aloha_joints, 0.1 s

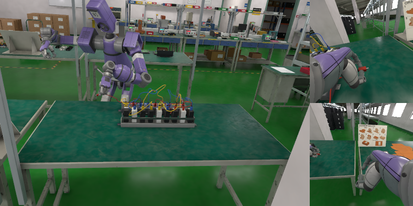R joints -20 81 68 124 100 -65 38, 417 -300 264, -1 49 -87, 100 -2 -2, 9, tips 18 30 106, 18 64 108, 7 43 74, -10 40 66. L joints 65 32 -42 117 10 -93 86, 571 134 103, 31 -25 -92, -81 -57 -12, 2, tips 18 -34 106, 20 -57 109, 7 -46 62, -10 -43 55. Torso joints 411. Base. Camera 1839 769 692, -90 -19 -40, -23 97 7
[1.138, 0.561, -0.731, 2.036, 0.171, -1.619, 1.501, 0.02, 0.018, -0.034, 0.106, 0.020, -0.057, 0.109, 0.007, -0.046, 0.062, -0.010, -0.043, 0.055, -0.355, 1.411, 1.186, 2.167, 1.747, -1.128, 0.666, 0.09, 0.018, 0.030, 0.106, 0.018, 0.064, 0.108, 0.007, 0.043, 0.074, -0.010, 0.040, 0.066, 0.411, 0.000, 0.000, 0.000]

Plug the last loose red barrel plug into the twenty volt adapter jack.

[1.192, 0.625, -0.723, 2.081, 0.253, -1.615, 1.358, 0.00, 0.018, -0.042, 0.102, 0.021, -0.048, 0.103, 0.007, -0.045, 0.062, -0.010, -0.044, 0.055, -0.354, 1.411, 1.187, 2.167, 1.746, -1.128, 0.666, 0.09, 0.018, 0.030, 0.106, 0.018, 0.064, 0.108, 0.007, 0.044, 0.073, -0.010, 0.041, 0.065, 0.411, 0.000, 0.000, 0.000]
